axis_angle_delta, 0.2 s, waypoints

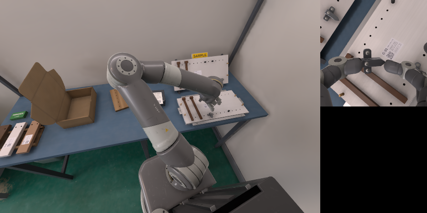R 400 -374 128, 38 -44 -82, -91 -35 -24, 34, tips 0 -30 158, 30 94 176, 0 27 160, -30 94 177. Base. Head -23 53. Camera 9 128 746, 56 -24 -79, -39 -92 0

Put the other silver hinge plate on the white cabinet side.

position: -3.2 -4.3 -0.7; rotation: 0.14 0.08 -0.99 6.1; gripper: 1.9; thumb: 0.0 1.7 -0.9; index: 0.0 0.0 0.0; middle: 0.0 -2.7 -1.5; ring: 0.0 -0.1 0.0
base: 0.0 0.0 0.0
head: 0.1 0.0
